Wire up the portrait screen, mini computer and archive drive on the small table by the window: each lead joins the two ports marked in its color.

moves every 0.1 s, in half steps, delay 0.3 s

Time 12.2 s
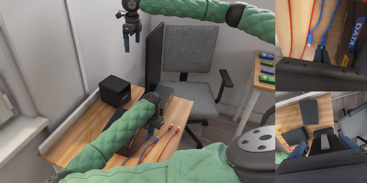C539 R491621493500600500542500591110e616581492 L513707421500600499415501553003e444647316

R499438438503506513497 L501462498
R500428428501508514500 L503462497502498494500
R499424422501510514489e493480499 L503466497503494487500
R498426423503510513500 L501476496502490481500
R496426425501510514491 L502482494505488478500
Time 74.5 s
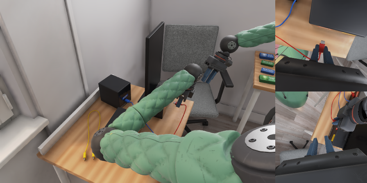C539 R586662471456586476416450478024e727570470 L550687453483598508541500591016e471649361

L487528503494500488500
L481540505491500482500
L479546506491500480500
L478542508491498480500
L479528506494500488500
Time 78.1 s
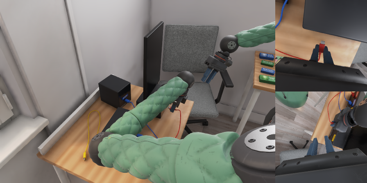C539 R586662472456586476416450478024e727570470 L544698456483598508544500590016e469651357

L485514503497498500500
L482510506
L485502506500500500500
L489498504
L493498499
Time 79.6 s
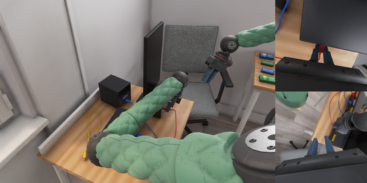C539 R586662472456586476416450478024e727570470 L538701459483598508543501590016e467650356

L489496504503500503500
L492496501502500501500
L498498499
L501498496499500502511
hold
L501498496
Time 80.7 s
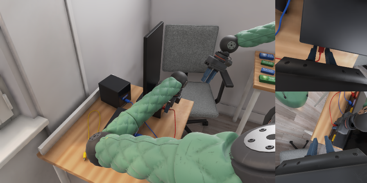C539 R585662472456586476416450478024e727570470 L537701459483598507544501590027e467650356

L514434489501498498500
L514430483501494498500
L500440474503488497500e485476506
L478458467505478497500e470476486
L460470460508468496503e463484470
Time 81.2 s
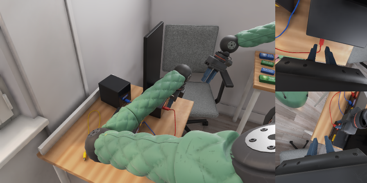C539 R586662472456586476416450478024e727570470 L540688457483598508543500590027e466647358

L456478456508466493500e468500456
L456478456508466493500e466494457
L457480458508464493500e457476460
L454480458508464493500e461484456
L451480455507466495500
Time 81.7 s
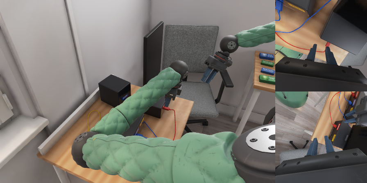C539 R585662471456586476416450478024e727570470 L532679447485598509519493598030e458643351

L451484450505466494500
L448484447503464493500
L444488442503464493503
L444490436503464493500
L443492433501466493500
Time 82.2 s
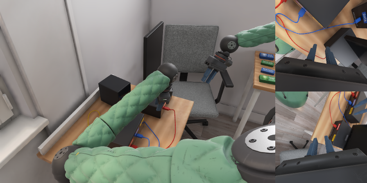C539 R586662472456586476416450478024e727570470 L519674435487599511484487598030e447642336

L437494428499464492500
L438496427498464493500
L435498424498464493500
L434500423498466493500
L433500420495464493503
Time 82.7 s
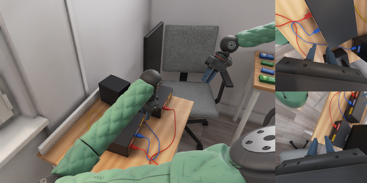C539 R586662472456586476416450478024e727570470 L503673417491599509451488586033e440643312

L436502427495464493500
L436508433497464495500
L437514441498464496500
L438518452498466496500
L437524460497464497500
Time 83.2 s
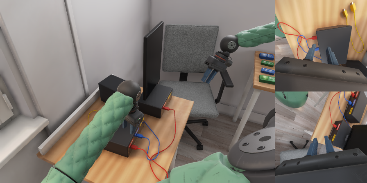C539 R586662471456586476416450478024e727570470 L485673397496600504424494565036e435639285

L441530468497464497500
L441536475497464497500
L443542482498462499500
L445542489500464500500
L444544490500464500500
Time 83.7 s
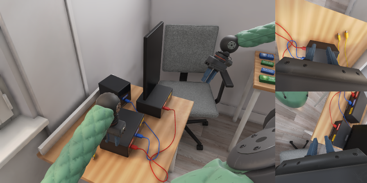C539 R586662472456586476416450478024e727570470 L468681386498600500406499535036e434635266

L445544492500464500500
L448544491500464500500
L454536493500470500500
L468526495500480500500
L483514496500488500500
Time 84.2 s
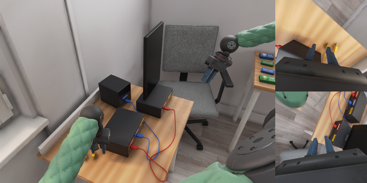C539 R586662472456586476416450478024e727570470 L453693384500600499400500501036e436636259

hold
hold
hold
hold
hold
L500498500
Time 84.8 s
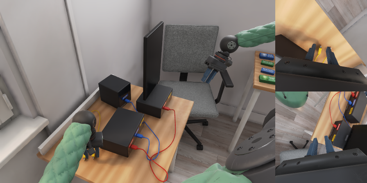C539 R586662471456586476416450478024e727570470 L447698383500600499401500487036e437638258

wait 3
L500502497500500500494
L500508497500500500489
L500516497
L500524497502500501497
L498528496
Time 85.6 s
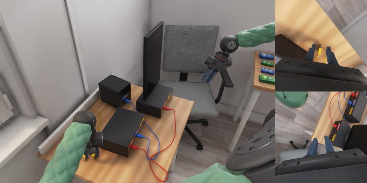C539 R586662472456586476416450478024e727570470 L447699383500600498401500487032e437638258

L498526496
L498518496
L500510497
L500504497
hold
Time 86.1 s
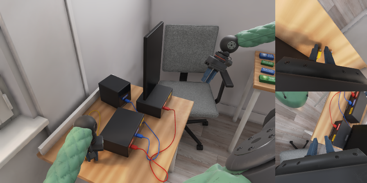C539 R586662472456586476416450478024e727570470 L446705383500600499401499487022e439640257

L501498498501498498500
L501498498501498498478
hold
hold
hold
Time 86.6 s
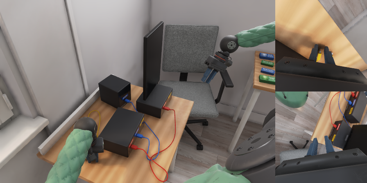C539 R586662472456586476416450478024e727570470 L446707383500600499401500487022e439641257

hold
hold
R494498495498504499500 L500486497
R488498490495510496500 L498474499500502500500
R477500484491518492500e457488527 L497460507500504500500
R468502479486526489500 L496448520502508501500
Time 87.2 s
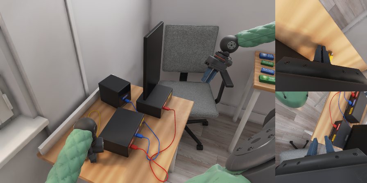C539 R585662471456586476416451478024e727570470 L446707383500600499401500486003e439641257

R464504478482528488500 L492448542500518500500
R463504475482530488500 L488454565500526500500
R462502477483530486500 L488458578500532500500
R462502477483530486500 L490460582503534500500
R465504477484528487500e439492531 L497462580507532501500
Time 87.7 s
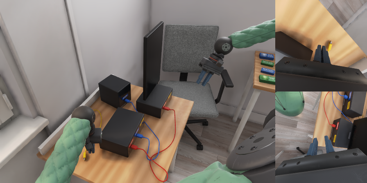C539 R578664467458587474410457502024e719568475 L445696390500600499400500497003e437638262

R466502475484530487500e438488529 L507464580510532500500e494498577
R463500475484530485500 L518466576514532501500
R463500475486530486503 L523468573516530503500
R463504475486530486500 L536476570519530502500
R464502478484530487500 L541474567524528502500
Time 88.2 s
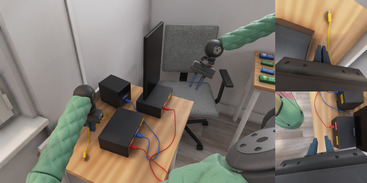C539 R567665461462588471410472535024e705566483 L444686413500600504404499528003e434639283

R462504477486530486500 L545474568526528503500
R463504475486530486500e428494522 L545474568525526505500
R463502475486530486500 L547474566526526506500
R465502477486530486500 L545474565526526506500
R463502475485530483500 L548472565525526507500
